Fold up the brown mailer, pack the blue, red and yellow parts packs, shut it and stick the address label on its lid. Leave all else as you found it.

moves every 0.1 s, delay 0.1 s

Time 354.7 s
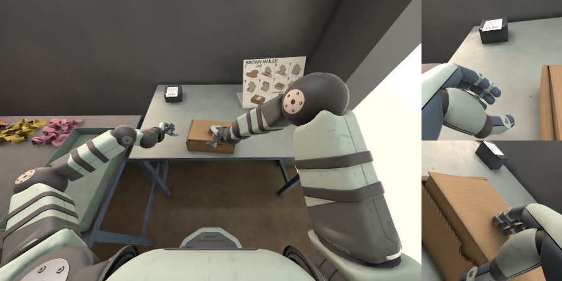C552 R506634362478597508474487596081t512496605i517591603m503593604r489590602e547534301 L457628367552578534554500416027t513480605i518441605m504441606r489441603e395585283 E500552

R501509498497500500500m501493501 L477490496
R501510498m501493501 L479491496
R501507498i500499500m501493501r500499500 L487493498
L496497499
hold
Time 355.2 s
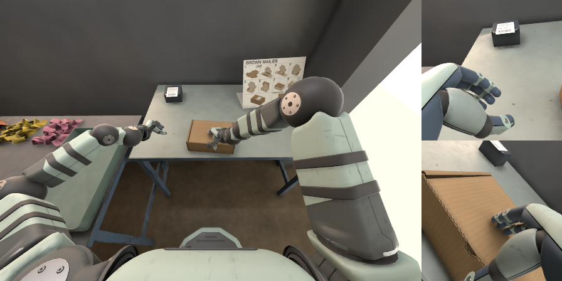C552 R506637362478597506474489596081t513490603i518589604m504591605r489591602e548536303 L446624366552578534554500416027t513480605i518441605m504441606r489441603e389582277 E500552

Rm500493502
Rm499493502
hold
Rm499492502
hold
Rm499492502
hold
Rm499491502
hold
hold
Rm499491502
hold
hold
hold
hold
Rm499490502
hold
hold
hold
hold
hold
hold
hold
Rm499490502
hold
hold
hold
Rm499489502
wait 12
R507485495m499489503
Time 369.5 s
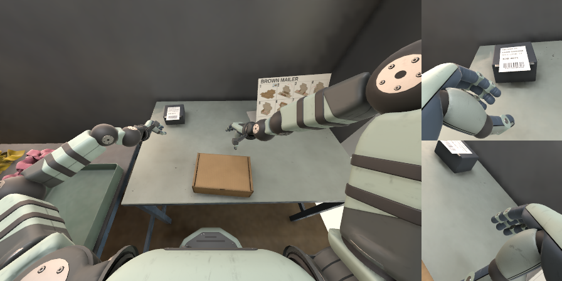C552 R528618350478597504474491596081t513490603i518589604m503589606r489590602e566517288 L446624365552578533554500416027t513480605i518441605m504441606r489441603e389582275 E500552

hold
hold
hold
hold
hold
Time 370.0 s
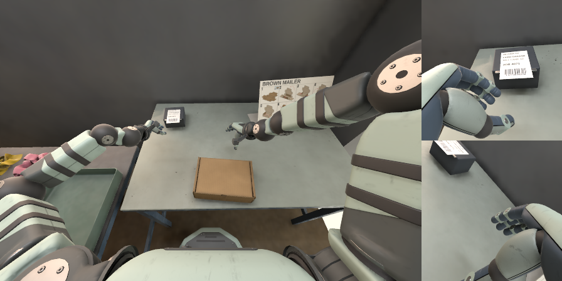C552 R528618351478597504474490596081t513490603i518589604m503589606r489590602e565517289 L446624365552578534554500416027t513480605i518441605m504441606r489441603e389582276 E500552

hold
hold
hold
hold
hold
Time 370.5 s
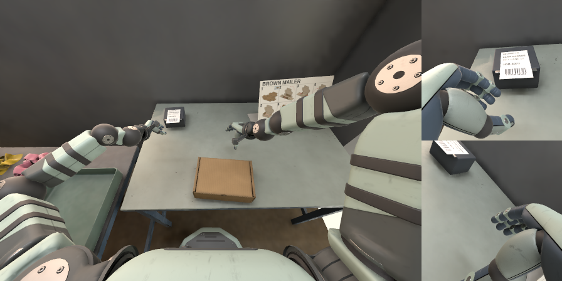C552 R528618351478597504474490596081t513490603i518589604m503589606r489590602e565518289 L446624366552578534554500416027t513480605i518441605m504441606r489441603e389582276 E500552

hold
hold
hold
hold
hold
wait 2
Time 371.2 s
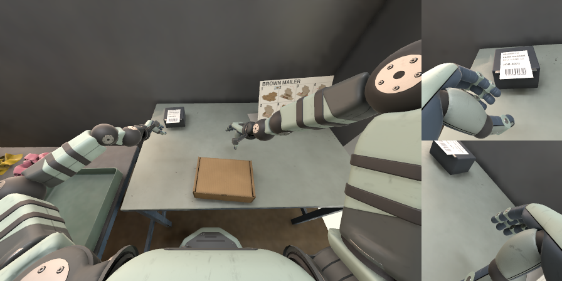C552 R528618351478597504474490596081t513490603i518589604m503589606r489590602e565518289 L446624366552578534554500416027t513480605i518441605m504441606r489441603e389582276 E500552

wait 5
L502502502506503505500
L504506505512506509500t500503500i500497500m500497500r501496499
L505508506514507511500t500504500i500496500m500496500r501495499
L504507507514507511500
L504507507514507511500r500498500
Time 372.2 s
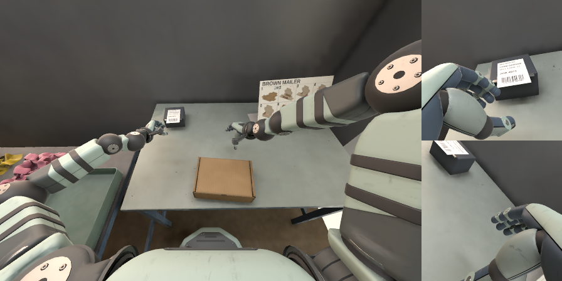C552 R528618351478597504474490596081t513490603i518589604m503589606r489590602e565518289 L447626369546578542546520413032t513483605i518438605m504438606r490437602e389585275 E500552

L504508507514507511500
L505507507515507510500
L505507507515507510500
L504507507515506511500
L504507507515506511500
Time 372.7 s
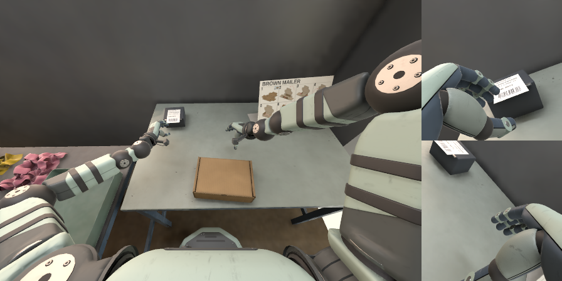C552 R528618351478597504474490596081t513490603i518589604m503589606r489590602e565518289 L449631373537574556528549417034t513484605i518437605m504437606r490436602e390590274 E500552

L504507507515507511500
L505508507514507511500e511517505
L505508507514507511500
L504508507515507511500
L504507507515507511500
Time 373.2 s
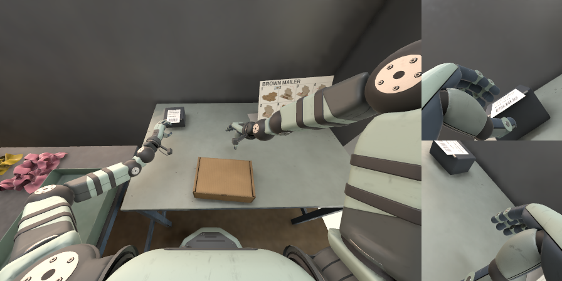C552 R528618351478597504474490596081t513490603i518589604m503589606r489590602e565518289 L450635378531564570506573431034t513484605i518437605m504437606r490436602e395598277 E500552

L504507507514507510500
L504508507514507510500
L504508506513506510500
L502504503508504506500
hold
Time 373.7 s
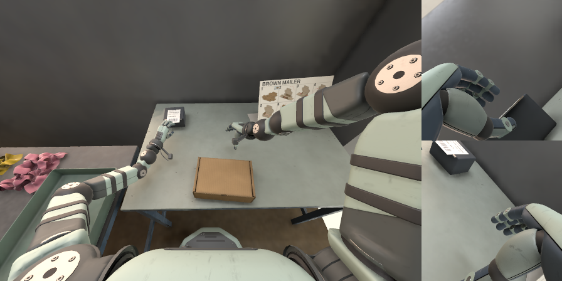C552 R528618351478597504474490596081t513490603i518589604m503589606r489590602e565518289 L452639382529551581484586452034t513484605i518437605m504437606r490436602e402605281 E500552

L500499499
hold
hold
hold
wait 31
L500502509
